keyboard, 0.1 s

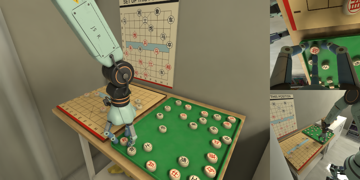R -55 390 420, 0 100 0, 98 0 22, 40, tips 0 -28 146, 24 14 146, -24 14 147. Base. Camera 413, -2 43 90, 100 4 0

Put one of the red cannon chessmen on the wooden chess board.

> d1 f1 s1 x6 thumb 0 5 0 index -4 -3 0 middle 5 -3 0
